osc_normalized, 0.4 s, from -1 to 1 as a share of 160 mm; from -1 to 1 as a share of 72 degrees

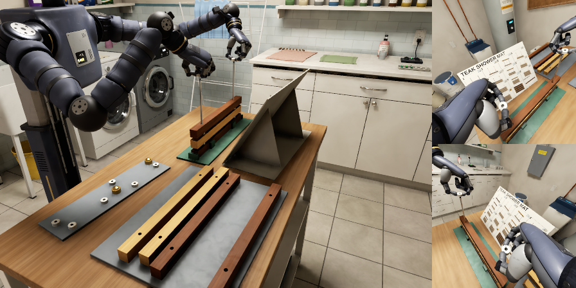R 562 -55 283, -9 38 -92, 97 23 0, 5, tips 19 32 106, 19 60 108, 7 45 63, -10 43 56, -22 42 51. L 644 204 280, -23 -31 -92, -80 60 0, 7, tips 17 -31 107, 18 -61 108, 7 -45 62, -10 -43 56, -22 -42 51. Base. Camera 785 -1032 550, -15 88 -46, 99 17 -1

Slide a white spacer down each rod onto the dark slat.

[0.023, -0.095, 0.094, 0.000, 0.000, 0.000, 1.00, -0.009, 0.001, 0.005, 0.000, 0.000, 0.000, 0.000, 0.000, 0.000, 0.000, 0.000, 0.000, 0.000, 0.000, 0.000, 0.000, 0.000, 0.000, 0.000, 0.000, 0.000, 1.00, 0.000, 0.000, 0.000, 0.000, 0.000, 0.000, 0.000, 0.000, 0.000, 0.000, 0.000, 0.000, 0.000, 0.000, 0.000, 0.000, 0.000, 0.000]
